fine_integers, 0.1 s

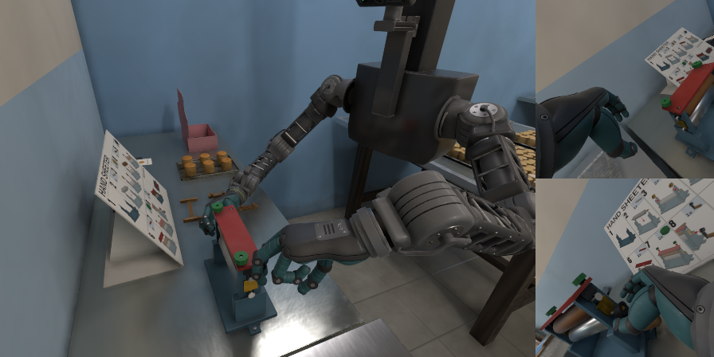R 655 -71 91, 37 91 -18, 93 -38 0, 40, tips 15 19 124, 24 74 125, 6 74 125, -10 40 65. L 732 269 245, 27 -22 -94, -73 59 -35, 50, tips 15 -14 124, 24 -79 125, 6 -80 125, -10 -41 65. Base. Camera 949 498 588, -54 -69 -48, -80 61 3
65484,-7102,9052,-16437,-11062,-13752,4002,1539,1899,12408,2356,7439,12515,606,7364,12476,-1028,4023,6521,73176,26863,24520,-12624,26673,-4760,4989,1477,-1429,12429,2411,-7886,12498,637,-7951,12508,-972,-4071,6545,0,0,0

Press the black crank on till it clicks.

65399,-7216,9153,-16437,-11062,-13750,4618,1540,1403,12406,2356,7940,12515,606,7978,12476,-1029,4074,6541,73176,26861,24516,-12622,26670,-4757,5018,1493,-1378,12426,2409,-7899,12498,634,-7956,12505,-971,-4054,6488,-1,0,-1
